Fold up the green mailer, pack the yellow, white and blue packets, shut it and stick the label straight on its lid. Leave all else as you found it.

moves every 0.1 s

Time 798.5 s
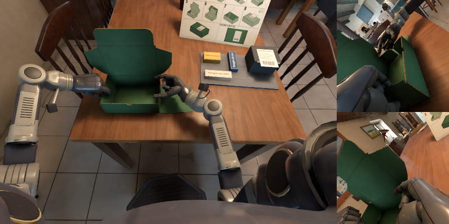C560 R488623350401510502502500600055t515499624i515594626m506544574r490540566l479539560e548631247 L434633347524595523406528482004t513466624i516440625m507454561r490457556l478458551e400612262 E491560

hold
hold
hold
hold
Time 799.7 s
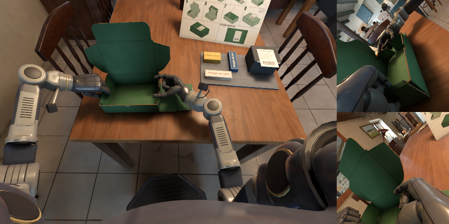C560 R488623351401510502502500600055t515500624i515594626m506544574r490540566l479539560e549631248 L434634347523595523406528482004t513467623i516442624m507454560r490457556l478458551e400612262 E491560

R499502502
R498506503500499500500
R497511504
R496513504500499500500
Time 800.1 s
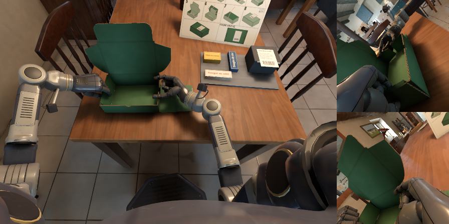C560 R488626351400510501501500600055t516499624i515594626m506544574r490540566l479539560e549631249 L434634347523595523406528482004t513467623i516441624m507454561r490457556l478458551e400612262 E491560

R496514504t499501500i500501500
R497510503t499506501i501496501m500500499r500500499l500500499 L499520501497500499500
Rt497511501i500491501m500500497r500500497l500500497
R498506502499499499500t497515501i500486501
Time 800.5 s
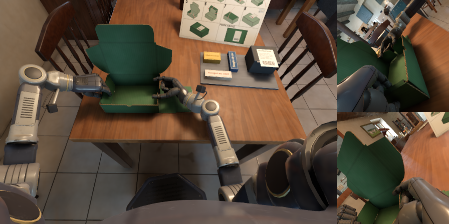C560 R487628352400509500500500600047t519505625i517590627m506544572r490540564l479539558e549632250 L434634347524594523406528482005t513467623i516441624m507454561r490457556l478458551e400612262 E491560

R498505502t497514500i499487500m500500497r500500497l501500497
Rt497506500i499493500m500500497r500500497l501501497
Rt496499500i498501500m500500497r500500497
R498505501t496497500i498502500r500500499l500500499
R498506501t496495499i498504499m500500502r500500502l500500502
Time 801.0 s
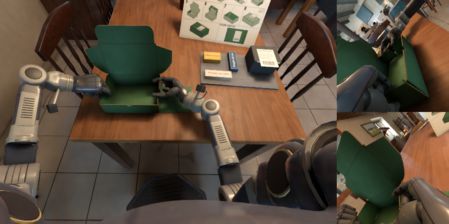C560 R487628352400510500500500600038t519511626i517584627m506544569r490540561l479540555e550632250 L434634347524594523406528482005t512467623i516441624m507453562r490457556l478458551e400612262 E491560

R498507501t496494499i498507499m500500506r500500505l500499505
R498508501t496499499i498501499m500500504r500500503l500499503
Rt496502500i499498500m500500499r499501499l500500499
Ri498497500r500500497
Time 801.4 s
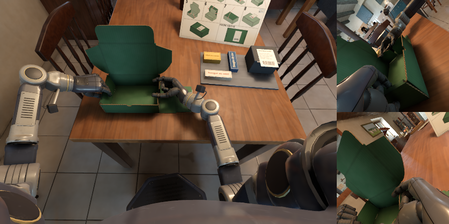C560 R487628352400510500500499600040t520510625i517585626m506544572r490540564l479539558e550632250 L434634347524594523406528482005t512467623i516441624m507453562r490457556l478458551e400612262 E491560

Rt495499500i498500500m500500497r500500497
Rt495497499i498502499m500500497r500500497l500501498
Rt495496499i498503499r500501498
Rt495496499i498504499m500500499r500501500 L498516501t504487496i502509497m500502502r500501501
Rt495495500m500500501r500500502l501499501 L497513502497499500500t505478492i503518493
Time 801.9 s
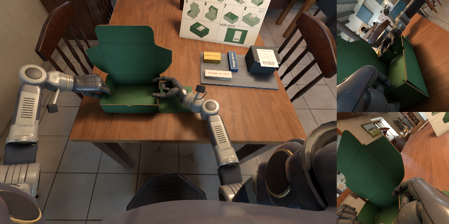C560 R487628352400510500500499600040t521510624i518586626m506544568r490541560l478541555e550632250 L434634347524595522406528482004t512466623i516441624m507453562r490457556l478458551e400612262 E491560

R499507501m500500502l501499502 L496510502497498501500t506475490i504520491
Ri497504500m500500503r500500502 L495506502498498501500t506475490i504521491m500502501
Rt494496500 L495505502t505475490i502521490r500499499
Rr500500501l500500501 L496505501i500522490
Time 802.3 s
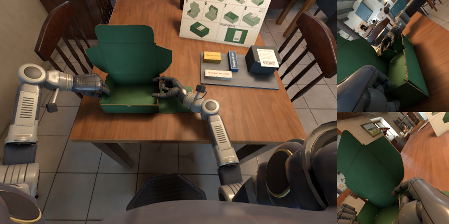C561 R487628352400510500500499600043t521508625i518587626m506544571r490541563l479540557e550632250 L434634347522595522405526481001t513464623i517442624m507453563r490458557l478458551e400612262 E491560

Rm500500501 Li503522490
Rt494501500i497498500 L497505501499499500500
Rt495505500i498494500m500500497r500500498l500500498
Rr500500497
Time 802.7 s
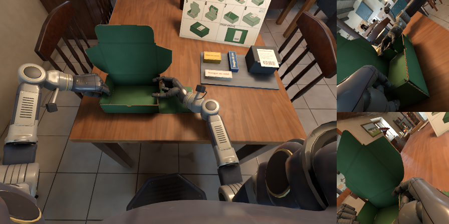C561 R487628352400510500500499600041t521509625i518586627m506544571r490541563l479540557e550632249 L434634347522595521406526480000t514463623i516444624m507454563r490457556l478458551e400612262 E491560

Ri498496499m500500497l501501498 Lt504475489
Rt494501499i497500499m500500497r500500497l501501498
Rt494499499i497503499m500500497l500501498
Rt494497500i497505500m500500499r499501499 L497507501t503480493i503515494
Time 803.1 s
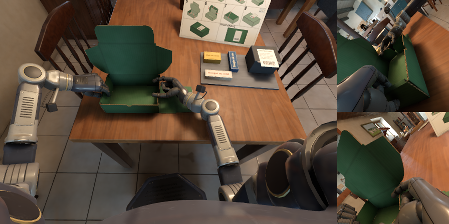C561 R487628352400510500500499600039t521510625i518584626m506544567r491541559l479541554e550632249 L434634347522595521406526480000t514463623i516444623m507454563r490457556l478458551e400611262 E491560

Rt494496500m500500501r499501501l500500501 L497511501t502484494i502511495
Ri497504500m500500503r500500502l500499502 L496515501t501487496i501509497e500501497
Rt494496500m500500503r500500503l501499502 L497519500t502489496i500507497
Rt494497500m500500503l501499502 L497521500t502490497i500506498m500502500
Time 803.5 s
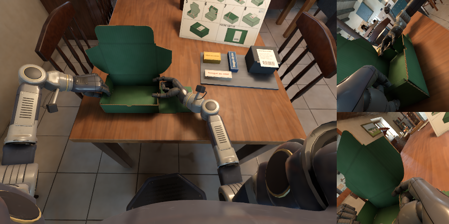C560 R487628352400510500500499600042t521509625i518588627m506544568r490541561l478540555e550632250 L434634347522595522406527480000t514464623i517444624m507453562r490457556l478458551e399611262 E491560

Rt495501500i498497500m500500501 Lt502491497i500505498
Rt495504500i498494500m500500498r500501498l500501498 Lt502492498
Rm500500497l500500498 Li501504499
Ri498497499m500500497r500500497l500500498 Lt502492498
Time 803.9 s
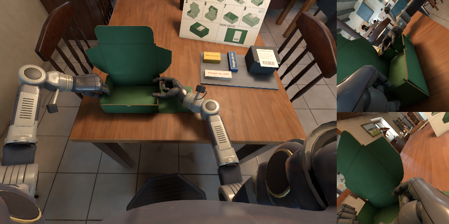C560 R487628352400510500500499600039t521511625i518585627m506544569r490542561l479540555e549632250 L434634348522595523406527480001t514464624i516443624m507453562r490457556l478458551e399612262 E491560

Rt495509497i498492499m500500497r500500497l500501498
R498508500t496518495i499482498m500501498 Lt501493498i500503499
R498509500t496519495i499481498m500501498r500501498l500501498
R498509500t496513496m500501498
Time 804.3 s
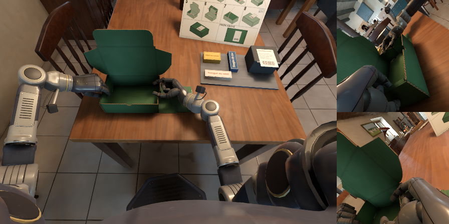C560 R487629352400510500500499600018t521525621i518570625m506544565r490542558l478541553e549632250 L433634348522595523406527480002t514464624i517443624m507453562r490457556l478458551e399612262 E491560

Rt496505498i499495499r500501498
R497508500t498499500i499499500l500501499
Rt499497501i499500500m500500499
R498508500
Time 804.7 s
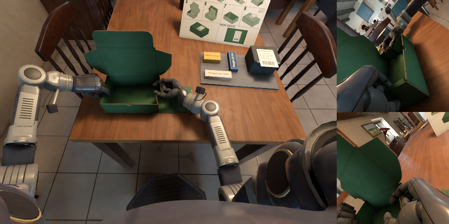C560 R487629352400510500500499600011t519530620i519567625m506545563r490543556l478542551e549632250 L433634348522595523406527480002t514464624i516443624m507453562r490457556l478458551e399612262 E491560

Ri498500500
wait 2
Rt498495501i498502500 L497522501t502491497i501505498
Rt498492501i498505500 L497523501i501506498
R497507500t497491502i497506501 L497524501
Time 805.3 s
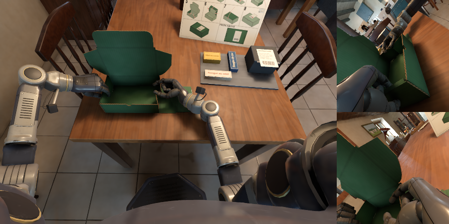C560 R487629352400510500500498600013t520529620i519569625m506545563r490543556l478542551e549632250 L433634348522595524406527480001t514464624i517443624m507453562r490457556l478458551e399612262 E491560

Rt496490502i497506501 L497525501
R498507500i498505500
R498507501t495492501i498504500
Rt494492501i498504500
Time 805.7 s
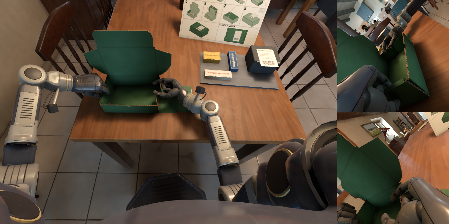C560 R487629352400510500500499600019t522526621i518573626m506545563r490543556l478542551e549632250 L433634348522595524406527480001t515464624i517443624m507453562r490457556l478458551e399612262 E491560

R497507501i498505500
Rt494492501 L497525500
hold
R498507501
hold
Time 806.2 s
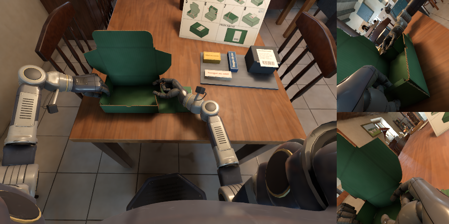C560 R487629352400510500500499600020t521524621i517574626m506545563r490543556l478542551e549632250 L433634348522595524406527480001t515464624i517443624m507453562r490457556l478458551e399612262 E491560

hold
hold
L497522501t503480493i502515494m500503502r500501501
L497519501t505467484i505528485l500501501
Rt495494501 L497516501t506461478i507533479
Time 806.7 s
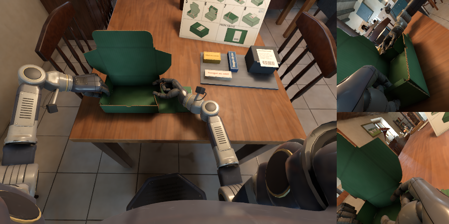C560 R487629352400510500500499600022t521523621i517575626m506545563r490543556l478542551e549632250 L433634348522595523406527480000t514463623i517444624m507453562r490457557l478458551e399611262 E491560

L498513501t507461478i507534479m500502501r500500499l500500499
L498510501t507461478r500499499l500499499
L498507501m500502500
L498504501i507533479
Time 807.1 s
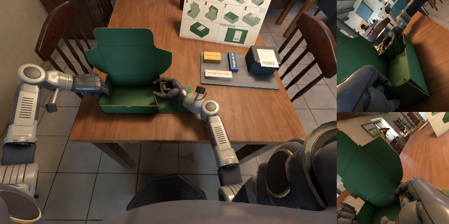C561 R487629351400510500500499600024t521521622i518576626m506545563r490543556l478542551e550632249 L434634347522595522406526480000t514462623i517445624m507453563r490457556l478458551e399611261 E491560

L498502501
L498501501
hold
hold
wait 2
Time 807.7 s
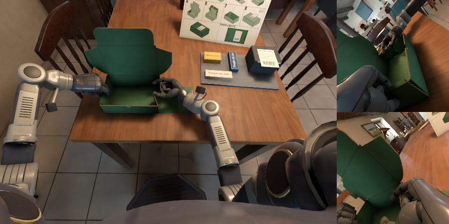C561 R487629351401510500500499600025t521521622i518576626m506545563r490543556l478542551e550631249 L434634347521595521405526480000t513462623i517445624m507453563r490457556l478458551e399611261 E491560

R500508500499500500500t496498500i498500500 L498505500t506467483i505528484
R500508500500500500500t496499500 L498509500t505473488i504522489r500500499
R500508501501500500500 L498512500t504477490i503519491
R500508502501500500500 L498516500t504480492i502516493
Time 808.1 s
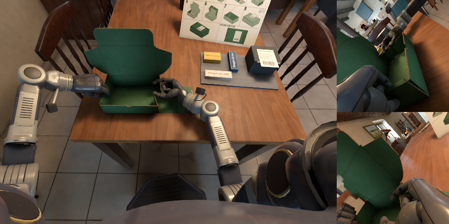C561 R487629352400510500500497600024t521521622i518575626m506545563r490543556l478542551e550632249 L433634347522595522406526480000t514463623i517444624m507453563r490457556l478458551e399612262 E491560

R499508502501500500500 L498519500t504482493i502514494
R499508502 L498522500t504484494i502513495
L498522501t503485495i502512496
R499508502499500499500 Lt503486495i501511495
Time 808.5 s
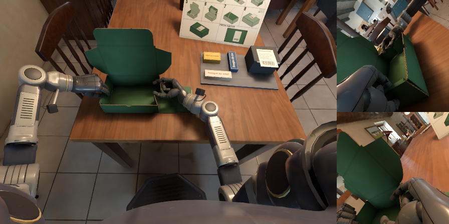C560 R487629352400509501500494600022t522522621i518574626m506545563r490543556l478542551e550632250 L433635348522595523406527480000t513463623i517444624m507452563r490457555l478458551e399612262 E491560

Li501511496
Lt503487496
Li502510496
Lt503488496
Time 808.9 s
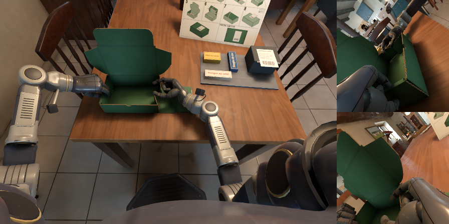C560 R487629352400510501500494600022t521523621i518574626m506545563r490543556l478542551e550632250 L433635348522595523406527480000t513462623i517444624m507452563r490457555l478458551e399612262 E491560

hold
Rt495498500i498500500 Lt503489497i501509497m500502500
R499501502t496511497i499486497m500500501r499500501l501499501 L499517501497500499500t501495499i500504499m500501500
R499493502t499526491i502470490 L499511501497501497500t500501500i500499500m500500501
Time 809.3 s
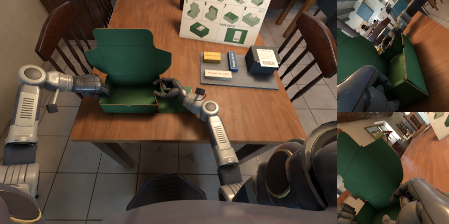C560 R487629352401510501500494600018t519525621i517571626m506545563r490543556l478542551e550632250 L433635348522595523406527480000t513463623i517443624m507452563r490457555l478458551e399612262 E491560

R503483501500498498500t501526490i502471489 L500506502498502497500t500502500i500498500
R509475500503497495500t501516494i501484493r500500499l500500499 L501500502499502497500t501503500i500497500
R514480499506496491500t496468504i496534502m500499502r500499501l500500501 L503491501499501497500t501503500i500496500
R512491498506496491500t497475496i498526488m500499507r500498506l501498505 L503487500t501511500i499490500m500500502r500501502l500501501e496494502
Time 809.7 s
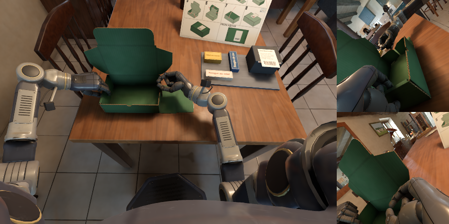C561 R492621351402520497495489599012t517529619i516567621m506544565r490542557l478541552e551632250 L435632347527594520407531482007t513468623i517439624m507452564r490457556l478458551e400611262 E491560

R507497498t498480490i499518488m500499507l501498506 Lt501512501i499489501m500502503r500502506l501502505e496496500
Rt499493491i500506489m500500506 Li499491501m500504506r500501505l501501503
R500500499t499496496m500500505r500500502 Lt501505501i499495501m500502505r500501503l501501505
Rt499497498r500500502l500500502 Lt501502500m499501505r500502504l501501504
